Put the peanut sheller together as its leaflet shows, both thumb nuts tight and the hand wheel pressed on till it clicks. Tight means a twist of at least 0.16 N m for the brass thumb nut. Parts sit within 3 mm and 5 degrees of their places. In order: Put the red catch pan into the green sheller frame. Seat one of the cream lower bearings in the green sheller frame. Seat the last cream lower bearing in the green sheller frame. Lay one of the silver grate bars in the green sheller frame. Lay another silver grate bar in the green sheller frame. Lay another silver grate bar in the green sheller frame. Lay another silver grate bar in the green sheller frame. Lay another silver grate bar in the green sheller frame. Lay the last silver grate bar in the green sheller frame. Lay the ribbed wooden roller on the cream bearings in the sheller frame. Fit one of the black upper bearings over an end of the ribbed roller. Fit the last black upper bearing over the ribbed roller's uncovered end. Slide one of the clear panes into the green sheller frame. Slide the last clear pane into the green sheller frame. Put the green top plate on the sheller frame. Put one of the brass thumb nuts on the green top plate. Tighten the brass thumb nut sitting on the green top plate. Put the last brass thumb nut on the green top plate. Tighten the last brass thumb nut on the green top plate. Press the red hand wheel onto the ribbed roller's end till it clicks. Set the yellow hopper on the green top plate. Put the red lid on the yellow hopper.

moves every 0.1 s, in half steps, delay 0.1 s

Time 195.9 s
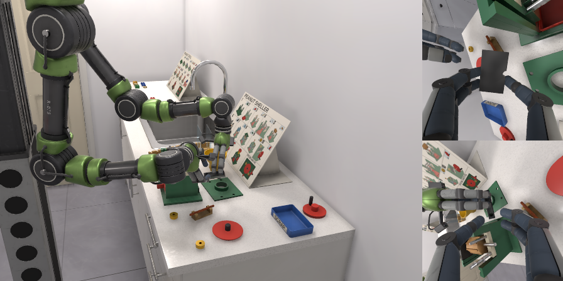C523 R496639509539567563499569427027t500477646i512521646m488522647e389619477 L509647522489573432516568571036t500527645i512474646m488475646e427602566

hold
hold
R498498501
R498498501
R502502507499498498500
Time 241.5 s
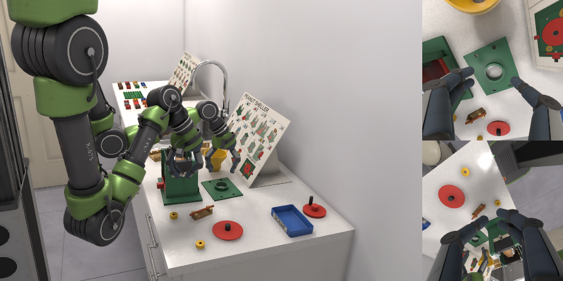C523 R483628476492599511401490514014t500484645i512515647m488515647e434621409 L513659546497600501599504487063t500541645i512460647m488460647e417618519

R529562400481524488500
R519562431485520489500
R510546461490514493500
hold
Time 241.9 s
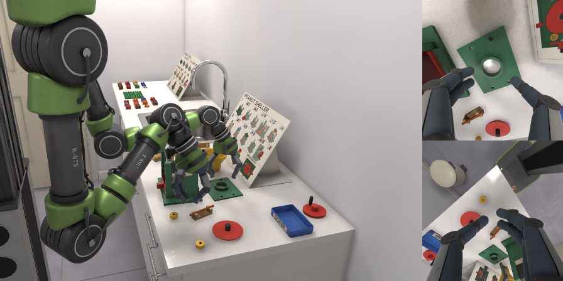C523 R488637460498600502404498527014t500484645i512515647m488515647e427620400 L514660544497600501599503487063t500541645i512460647m488460647e417618519

R500510494 L498498499
hold
hold
hold
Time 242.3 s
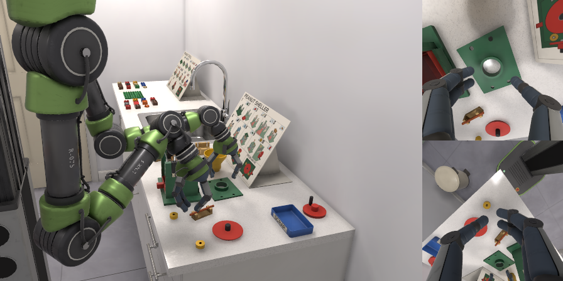C523 R489640458500600500404500529014t500484645i512515647m488515647e427620399 L514660544497600501599503487063t500541645i512460647m488460647e417618519

hold
hold
R497500501 L497498501
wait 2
R498498499 L498498499
hold
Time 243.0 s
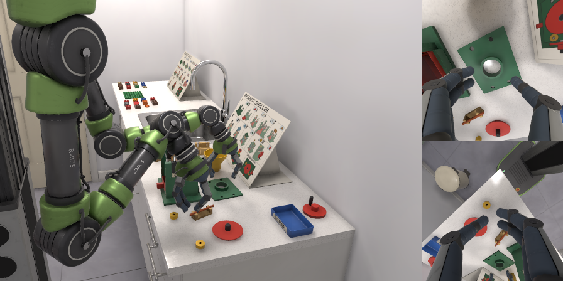C523 R488640459500600500404500529014t500484645i512515647m488515647e427620400 L514660544497600501599503487063t500541645i512460647m488460647e417618519

hold
L496514499
L496532501
L494548500
L494554500501500498500
L496550501
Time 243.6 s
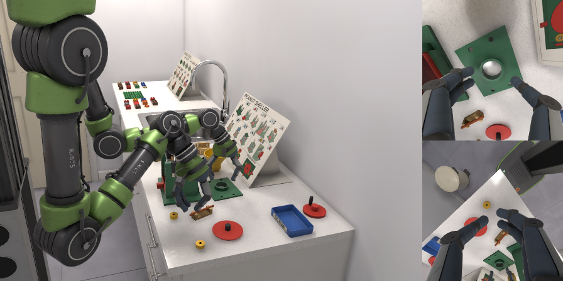C523 R488640459500600500404500529014t500484645i512515647m488515647e427620400 L514665544497600500599503487063t500541645i512460647m488460647e416618519

L496540501
L498522499
L498510499
hold
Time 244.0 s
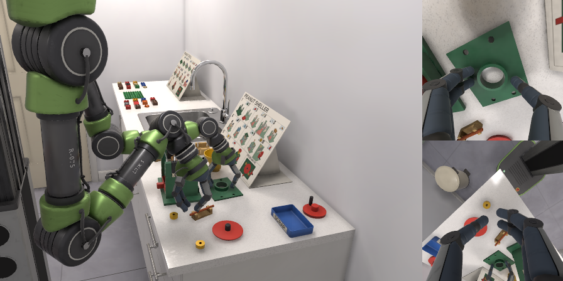C523 R488640459500600500404500529014t500484645i512515647m488515647e427620400 L513672545498600501599503487063t500541645i512460647m488460647e415618519

hold
hold
L498500499500502500500t500496500i500504500m500504500
Lt500495500i500505500m500505500
Lt500495500i500505500m500505500
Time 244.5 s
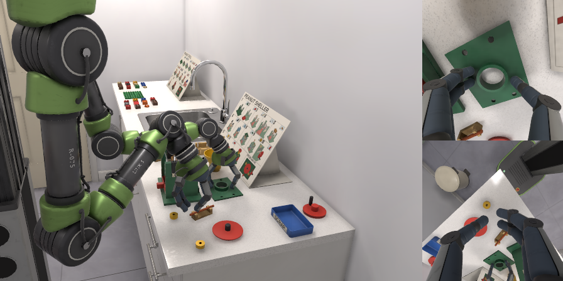C523 R488640459500600500404500529014t500484645i512515647m488515647e427620400 L513672545498600501599502486058t500538645i512463647m488463647e415618519

Lt500495500i500505500m500505500
Lt500495500i500505500m500505500
Lt500495500i500505500m500505500
Lt500495500i500505500m500505500
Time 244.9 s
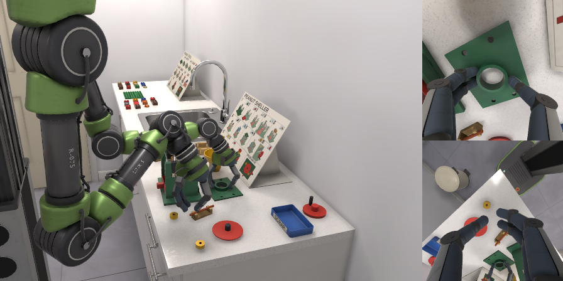C523 R488640459500600500404500529014t500484645i512515647m488515647e427620400 L513672545498600501599502486048t500533645i512468647m488468647e415618519

Lt500495499i500504499m500504499
Lt500483496i500513497m500513497
L498496499t500471490i500522494m500522494
L500472500t500468487i500525492m500525492
L502440501500502500500t500468488i500526492m500526492
L508398507500504500500i500527492
